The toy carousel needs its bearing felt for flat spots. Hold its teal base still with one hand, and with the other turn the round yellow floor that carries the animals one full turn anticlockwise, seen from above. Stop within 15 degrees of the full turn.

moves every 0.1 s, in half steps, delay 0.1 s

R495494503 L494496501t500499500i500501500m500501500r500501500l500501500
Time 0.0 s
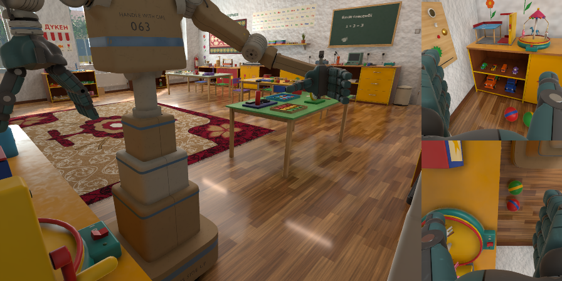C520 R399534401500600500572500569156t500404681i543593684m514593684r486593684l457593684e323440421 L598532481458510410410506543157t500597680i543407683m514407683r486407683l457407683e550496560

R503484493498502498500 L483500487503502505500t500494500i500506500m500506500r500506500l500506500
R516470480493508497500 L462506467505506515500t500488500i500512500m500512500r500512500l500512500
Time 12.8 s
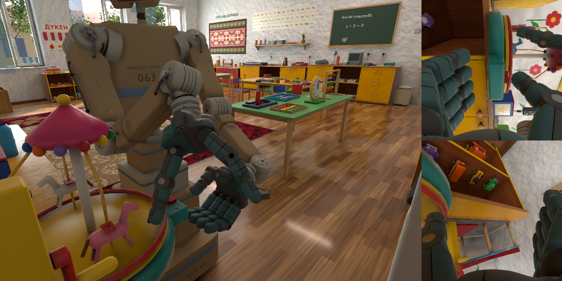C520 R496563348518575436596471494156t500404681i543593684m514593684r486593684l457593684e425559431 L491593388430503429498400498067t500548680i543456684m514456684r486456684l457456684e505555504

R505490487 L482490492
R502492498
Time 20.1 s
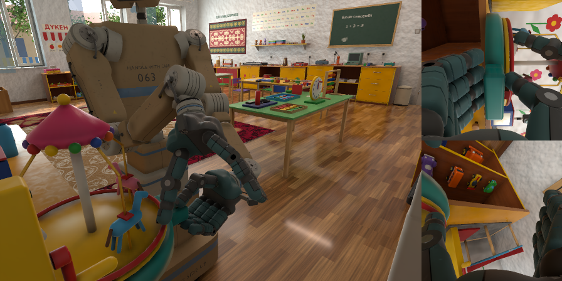C520 R498565354520574436594467491156t500404680i543593684m514593684r486593684l457593684e427561435 L483592381432501426499400499031t500534680i543477683m514477683r486477683l457477683e501549497

R463500574507504486500
R457496573505504487500t500501501
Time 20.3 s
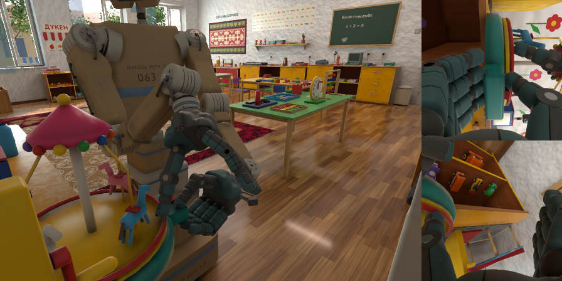C520 R495566360522575438593464489156t500403680i543593684m514593684r486593684l457593684e425564440 L483592381432501427499400499031t500534680i543477683m514477683r486477683l457477683e501549497

R447496567506506489500
R439498558506508490500
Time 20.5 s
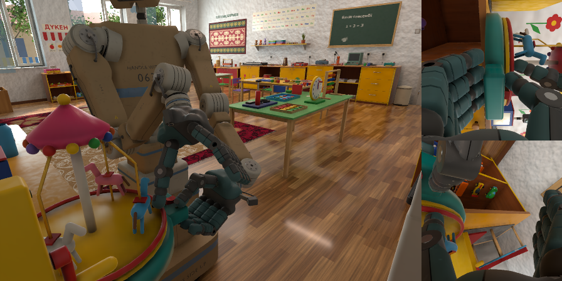C520 R491565368525575439591460488156t500403680i543593684m514593684r486593684l457593684e423568446 L483592381432501427499400499031t500534680i543477683m514477683r486477683l457477683e501550497

R433500550505508493500t500502501
R427502543503510495500
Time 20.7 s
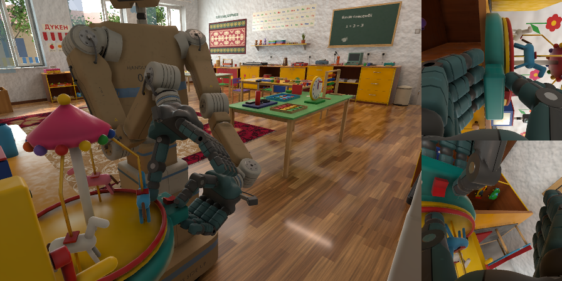C520 R484564374526575440589458485156t500403680i543593684m514593684r486593684l457593684e420571451 L483592381432501427499400499031t500534680i543477683m514477683r486477683l457477683e501550497

R430502534501510496500
R438502524500510498500
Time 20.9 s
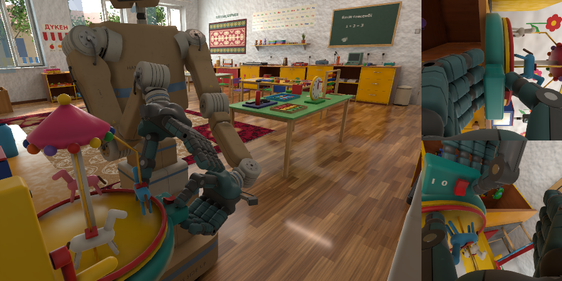C520 R476564379525575439588457482156t500404681i543593684m514593684r486593684l457593684e416574455 L483592381432501427499400499031t500534680i543477683m514477683r486477683l457477683e501550497

R448502516
R464502512500506498500
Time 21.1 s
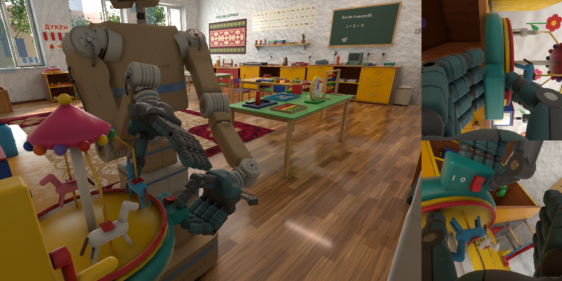C520 R469564381524575438588456481156t500405681i543593684m514593684r486593684l457593684e411576458 L483592381432501427499400499031t500534680i543477683m514477683r486477683l457477683e502550497

R479492509500506498500t500498499
R495474507
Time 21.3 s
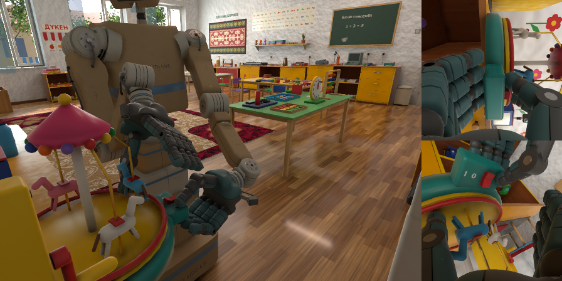C520 R465564381523574437588456480156t500406681i543593684m514593684r486593684l457593684e408577458 L483592381432501427499400499031t500534680i543477683m514477683r486477683l457477683e502549497

R513464505502502498500 Lt500486497m500508498r500508498l500508498
R536464506502498498500
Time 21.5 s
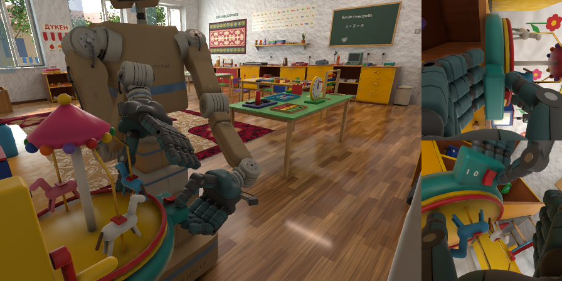C520 R464562382522574437587456479156t500405681i543593684m514593684r486593684l457593684e409576457 L483592381432501427499400499031t500534680i543477683m514477683r486477683l457477683e502549497

R557474500502496500500
R573486486502492502500
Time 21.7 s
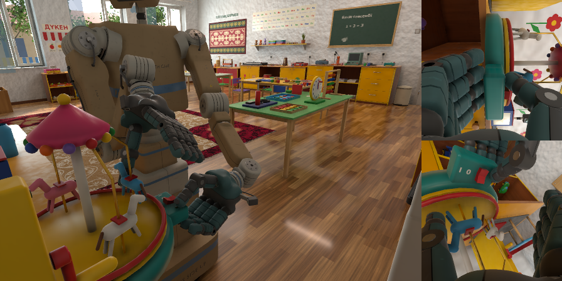C520 R468559382524575438587455479156t500404681i543593684m514593684r486593684l457593684e413575455 L483592381432501427499400499031t500534680i543477683m514477683r486477683l457477683e502549497

R578496471502492502500
R575498459498492502500
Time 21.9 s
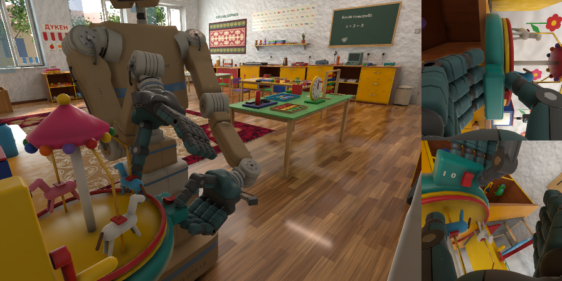C520 R476557380525576439588456481156t500404681i543593684m514593684r486593684l457593684e419572452 L483592381432501427499400499031t500533680i543477684m514477684r486477684l457477684e502549497

R569500452497492505500
R561500443495492507500
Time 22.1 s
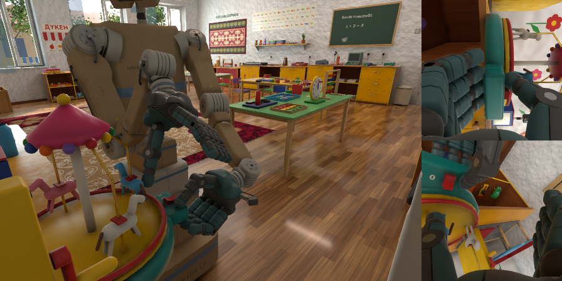C520 R485558376525576440589458483156t500404681i543593684m514593684r486593684l457593684e423569448 L483592381432501427499400499031t500533680i543477684m514477684r486477684l457477684e501549497

R551502435493494508500
R541502427492494508500
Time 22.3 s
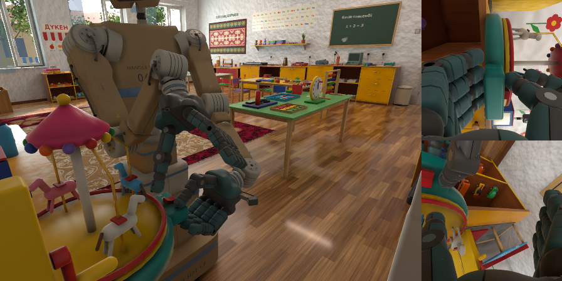C520 R492558369524576440591461486156t500404681i543593684m514593684r486593684l457593684e427565442 L483592381432501427499400499031t500533680i543477684m514477684r486477684l457477684e501550497

R525510429491496506500
R509522439493498506500
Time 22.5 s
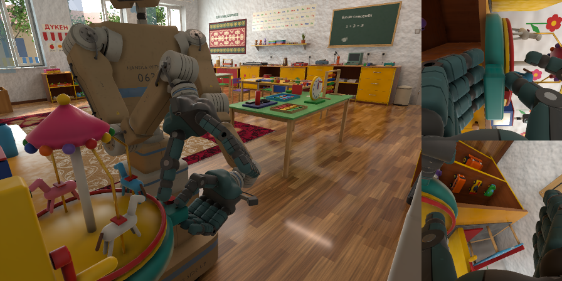C520 R497559361522576439592464488156t500404681i543593684m514593684r486593684l457593684e428561437 L483592381432501427499400499031t500534680i543477684m514477684r486477684l457477684e501550497

R499532459
R498532480496500501500
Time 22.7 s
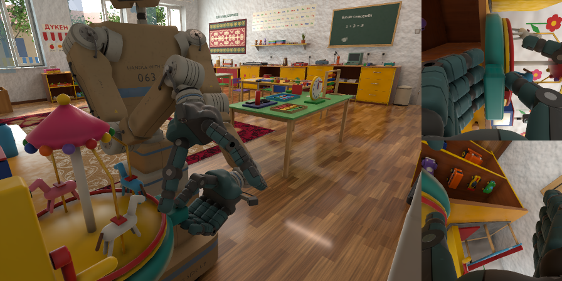C520 R498562354520575437593466489156t500404681i543593684m514593684r486593684l457593684e428559433 L483592381432501427499400499031t500534680i543477684m514477684r486477684l457477684e501550497

R495524505498500498500
R494506528499498496500
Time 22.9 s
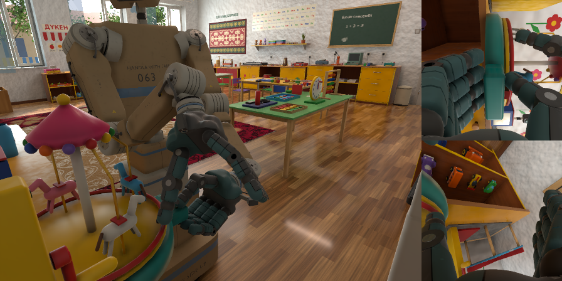C520 R498566351520575437594467489156t500404681i543593684m514593684r486593684l457593684e427560433 L483592381432501427499400499031t500534680i543477684m514477684r486477684l457477684e501550497

R486498550503500493500
R474496567506502490500
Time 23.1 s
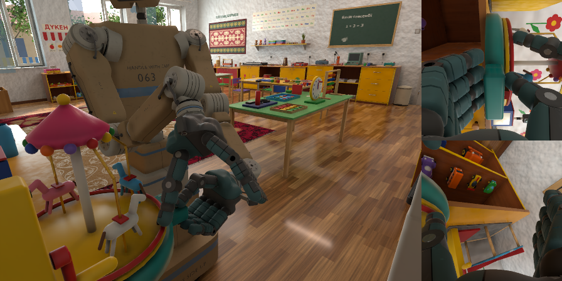C520 R498566354521574437593466490156t500404681i543593684m514593684r486593684l457593684e426561435 L483592381432501427499400499031t500534680i543477684m514477684r486477684l457477684e501550497

R463496576506502490500
R452498572506504490500t500498499
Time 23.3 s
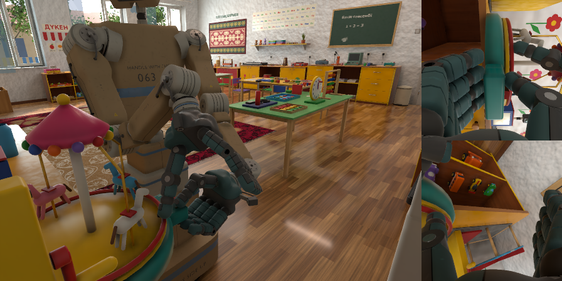C520 R496565361523575438592463489156t500405681i543593684m514593684r486593684l457593684e425564440 L483592381432501427499400499031t500534680i543477684m514477684r486477684l457477684e501550497

R445498565506506490500
R437498557507508492500t500497498
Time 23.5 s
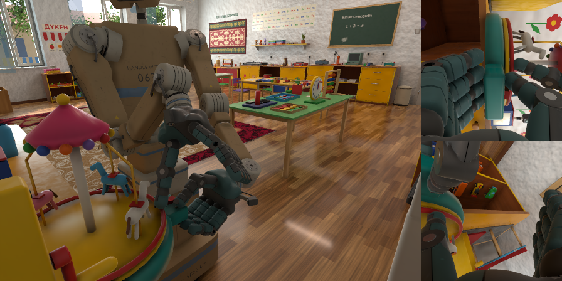C520 R491565368525575439591460488156t500405681i543593684m514593684r486593684l457593684e423568446 L483592381432501427499400499031t500534680i543477684m514477684r486477684l457477684e501549497

R431500548505508495500
R425502541501508496500t500497498
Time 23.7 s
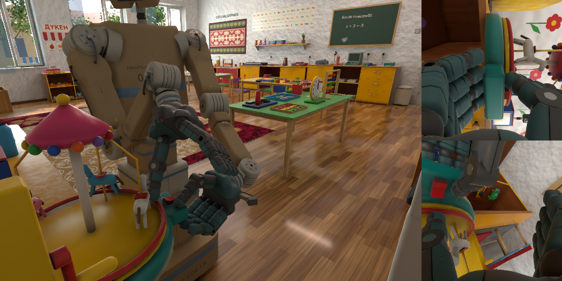C520 R484564375526576440589457484156t500405681i543593684m514593684r486593684l457593684e420571451 L483592381432501427499400499031t500533680i543477684m514477684r486477684l457477684e501549497

R427500532500508498500
R435500522500508500500t500498499
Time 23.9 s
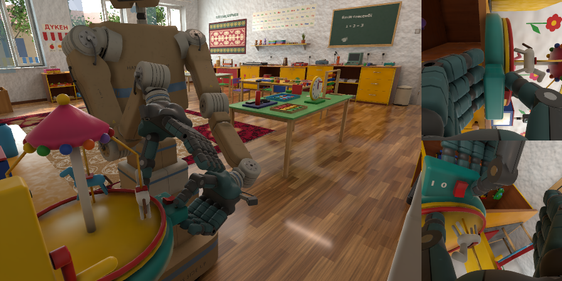C520 R476564379525576439588456482156t500404680i543593684m514593684r486593684l457593684e416574455 L483592381432501427499400499031t500533680i543477684m514477684r486477684l457477684e501549497

R450500515498508500500
R463500510
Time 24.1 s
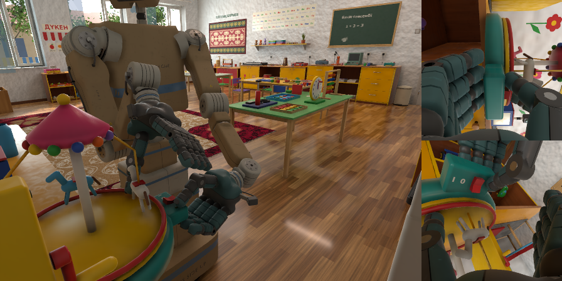C520 R469564381524575439587456480156t500403680i543593684m514593684r486593684l457593684e411576457 L483592381432501427499400499031t500533680i543477684m514477684r486477684l457477684e502549497

R477500507t500499500
R489500505500504500500
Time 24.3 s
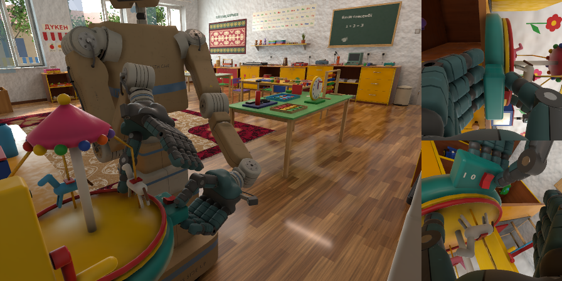C520 R465564381523575437587456479156t500403680i543593684m514593684r486593684l457593684e408577459 L483592381432501427499400499031t500533680i543477684m514477684r486477684l457477684e502549497

hold
hold
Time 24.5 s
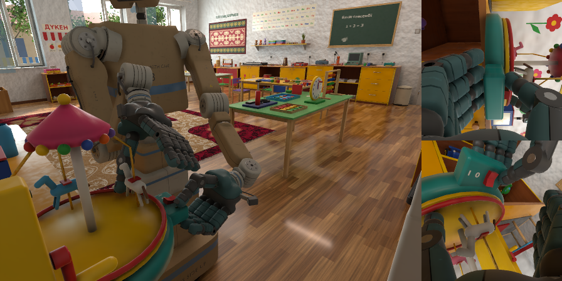C520 R464565381522575437587456478156t500402680i543593684m514593684r486593684l457593684e407577458 L483592381432501427499400499031t500533680i543477684m514477684r486477684l457477684e502549497

R503482505t500500501
R509464504502500498500
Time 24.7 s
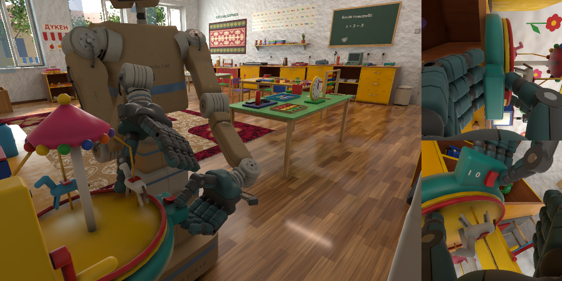C520 R464565381522575437587456478156t500403680i543593684m514593684r486593684l457593684e408577459 L483592381432501427499400499031t500533680i543477684m514477684r486477684l457477684e502549497

R528458504500498498500
R546468504500496498500
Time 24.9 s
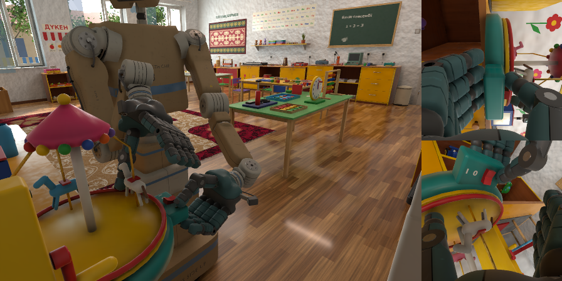C520 R465561382522575437587456478156t500402680i543593684m514593684r486593684l457593684e409576456 L483592381432501427499400499031t500533680i543477684m514477684r486477684l457477684e502549497

R566480494502494500500t500501500
R577492479504492501500
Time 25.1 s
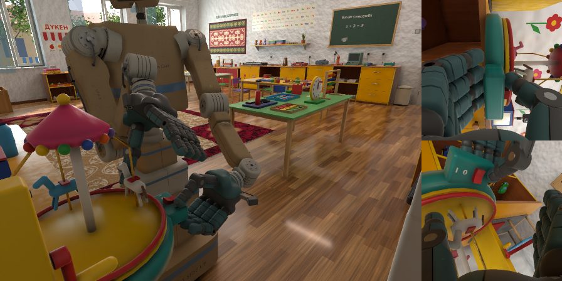C520 R470558382524575438587455480156t500402680i543593684m514593684r486593684l457593684e415574455 L483592381432501427499400499031t500533680i543477684m514477684r486477684l457477684e502549497

R579498466500490502500
R573500457497492505500
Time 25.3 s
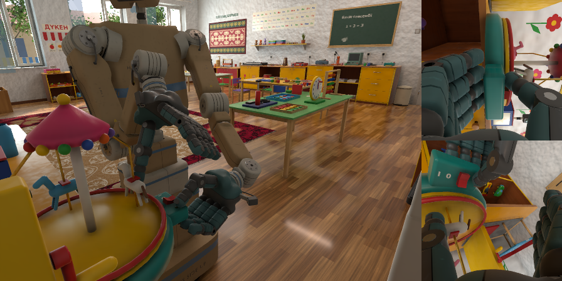C520 R478557379525576440588457481156t500403680i543593684m514593684r486593684l457593684e421571451 L483592381432501427499400499031t500533680i543477684m514477684r486477684l457477684e502549497

R565500449495492505500
R556500439493492506500
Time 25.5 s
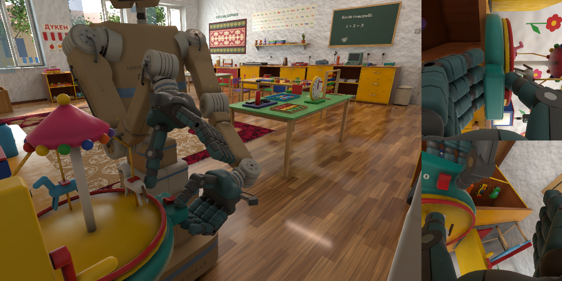C520 R487558374525576440590458484156t500404680i543593684m514593684r486593684l457593684e425568447 L483592381432501427499400499031t500533680i543477684m514477684r486477684l457477684e501549497

R546502430493494508500
R535504427493496508500
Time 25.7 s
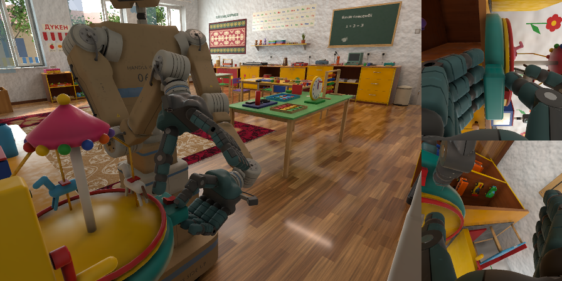C520 R493558367524576439591461487156t500404680i543593684m514593684r486593684l457593684e427564442 L483592381432501427499400499031t500533680i543477684m514477684r486477684l457477684e501550497

R518516435493498506500
R503528448493498506500
